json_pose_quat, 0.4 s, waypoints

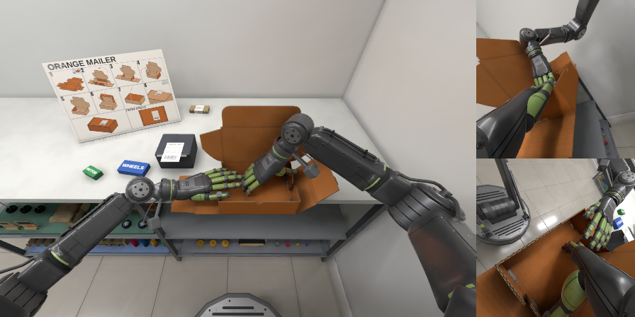R 462 -110 829, 20 -30 -93, -25 90 -34, 96, tips 15 -36 106, 21 130 107, 4 130 108, -13 131 104, -30 124 84. L 414 66 805, 10 -50 -86, -30 81 -51, 26, tips 53 -106 72, 26 -141 100, 4 -153 102, -17 -145 97, -40 -123 85. Base. Head 0 47. Camera 98 1 1337, 68 0 -73, 0 -100 0
{"right": {"position": [0.462, -0.110, 0.829], "rotation": [0.080, -0.144, 0.972, -0.165], "gripper": 0.096, "thumb": [0.015, -0.036, 0.106], "index": [0.021, 0.130, 0.107], "middle": [0.004, 0.130, 0.108], "ring": [-0.013, 0.131, 0.104], "little": [-0.030, 0.124, 0.084]}, "left": {"position": [0.414, 0.066, 0.805], "rotation": [0.007, -0.160, 0.950, -0.266], "gripper": 0.026, "thumb": [0.053, -0.106, 0.072], "index": [0.026, -0.141, 0.100], "middle": [0.004, -0.153, 0.102], "ring": [-0.017, -0.145, 0.097], "little": [-0.040, -0.123, 0.085]}, "base": [0.000, 0.000, 0.000], "head": [0.000, 0.819]}

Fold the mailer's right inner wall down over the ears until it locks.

{"right": {"position": [0.462, -0.111, 0.821], "rotation": [0.074, -0.149, 0.971, -0.169], "thumb": [0.013, -0.031, 0.110], "middle": [0.005, 0.130, 0.109], "little": [-0.030, 0.125, 0.084]}, "left": {"position": [0.411, 0.061, 0.797], "rotation": [-0.050, -0.108, 0.956, -0.267], "gripper": 0.030, "thumb": [0.057, -0.102, 0.077], "index": [0.027, -0.143, 0.096], "ring": [-0.018, -0.145, 0.098], "little": [-0.040, -0.124, 0.085]}}
